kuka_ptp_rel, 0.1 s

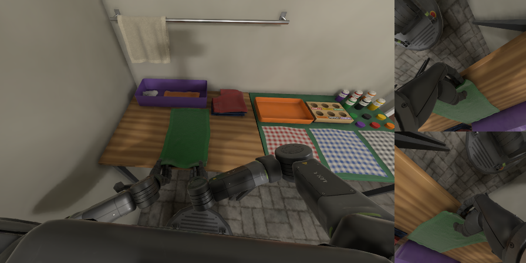R joints 56 12 -111 116 11 -93 -74, 329 15 817, 95 14 -28, -28 -4 -96, 26, tips 15 29 124, 21 65 125, 4 74 127, -13 65 122, -27 66 109. L joints -5 42 -47 133 -11 -79 -114, 321 202 817, 96 7 -27, 27 3 96, 25, tips 15 -29 124, 21 -64 125, 4 -73 127, -13 -65 122, -27 -67 110. Torso joints 333. Base. Head 5 52. Camera 72 8 1417, 60 5 -80, 9 -100 0

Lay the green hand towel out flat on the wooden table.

R: PTP_REL {A1 -0.27, A2 -0.15, A3 -0.18, A4 0.53, A5 -0.25, A6 -0.73, A7 0.26}
R: GRIP(23.9)
R: SET_middle({middle_x 0.0, middle_y -3.6, middle_z -0.8})
L: PTP_REL {A1 -0.59, A2 0.26, A3 -0.18, A4 0.58, A5 -0.55, A6 -0.15, A7 0.29}
L: GRIP(22.0)
L: SET_middle({middle_x -0.1, middle_y 3.6, middle_z -0.9})
